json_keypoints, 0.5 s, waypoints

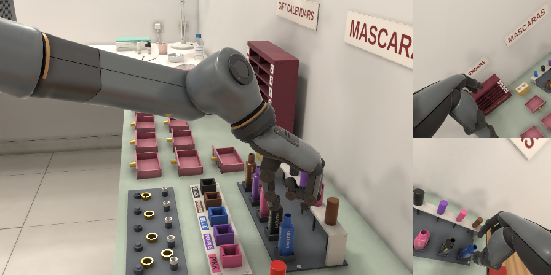R 636 -392 105, 1 0 -100, 96 -28 0, 18, tips 16 23 123, 26 70 125, 6 44 75, -13 40 67. L 543 113 392, 0 0 -100, -100 0 0, 96, tips 17 13 122, 29 -106 123, 6 -107 125, -18 -107 121. Base. Camera 442 -925 448, 11 91 -39, 99 -12 0
{"right": {"points": [635.6, -392.3, 224.6, 618.1, -386.9, 104.5, 654.3, -397.4, 104.7], "thumb": [16.3, 22.8, 123.4], "index": [25.6, 70.0, 125.1], "middle": [5.6, 43.8, 74.9], "ring": [-13.1, 40.0, 66.9]}, "left": {"points": [543.5, 113.4, 511.9, 485.5, 113.4, 391.9, 601.5, 113.4, 391.9], "thumb": [16.9, 12.7, 122.0], "index": [29.1, -106.0, 123.5], "middle": [5.6, -106.9, 124.6], "ring": [-18.0, -107.0, 121.0]}, "base": [0.0, 0.0, 0.000]}

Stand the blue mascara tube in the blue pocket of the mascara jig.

{"right": {"points": [635.4, -391.5, 183.2, 617.6, -386.7, 63.1, 654.1, -397.0, 63.3], "thumb": [16.2, 22.5, 123.4], "index": [26.1, 70.2, 125.2], "middle": [5.6, 43.7, 74.3], "ring": [-13.1, 39.9, 66.2]}, "left": {"points": [543.4, 113.3, 512.1, 485.5, 113.3, 392.0, 601.5, 113.3, 392.2]}, "base": [-0.2, 0.0, 0.000]}
